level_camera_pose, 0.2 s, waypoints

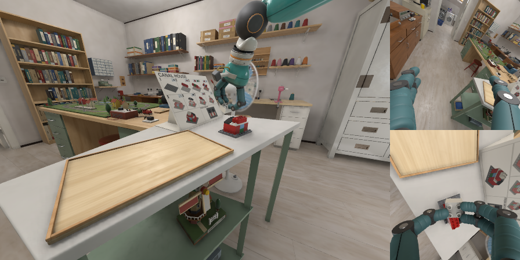R 113 69 473, -8 90 44, -50 -42 76, 18, tips 0 -19 130, 12 16 131, -12 16 130. L -332 -175 -351, -66 37 65, 54 -37 76, 126, tips 0 75 145, 12 -74 147, -12 -74 147. Base. Head -45 19. Camera 205, 0 32 95, 100 0 0
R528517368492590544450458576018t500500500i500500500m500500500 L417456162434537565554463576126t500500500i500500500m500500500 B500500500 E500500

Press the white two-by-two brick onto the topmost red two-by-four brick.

R536518377498597524443479579003t500510494i500491496m500492497
